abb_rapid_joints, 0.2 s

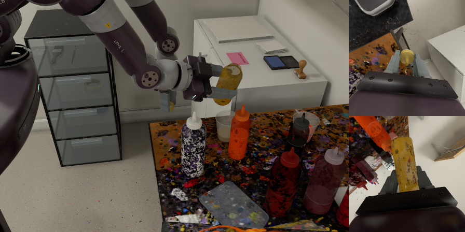R joints -15 20 43 87 3 -40 31, 628 -45 252, 91 21 -35, 0 86 50, 49. L joints -2 49 18 82 0 31 -32, 509 171 56, 0 0 -100, 57 82 0, 37. Torso joints 794. Camera 390 -728 683, 12 79 -60, 99 -16 0
T_ROB_R: MoveAbsJ [-15.0,20.4,42.7,87.3,3.2,-39.8,30.8], vmax, fine, tool0;
T_ROB_R: g_MoveTo 49.3;
T_ROB_L: MoveAbsJ [-2.4,48.9,18.1,82.1,-0.2,30.8,-31.9], vmax, fine, tool0;
T_ROB_L: g_MoveTo 36.6;
Set_torso [793.9];

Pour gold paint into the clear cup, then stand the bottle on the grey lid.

T_ROB_R: MoveAbsJ [-10.4,17.0,42.9,90.9,1.8,-37.9,22.2], vmax, fine, tool0;
T_ROB_R: g_MoveTo 39.9;
T_ROB_L: MoveAbsJ [-5.6,49.9,18.1,81.1,-0.2,30.9,-31.7], vmax, fine, tool0;
T_ROB_L: g_MoveTo 26.4;
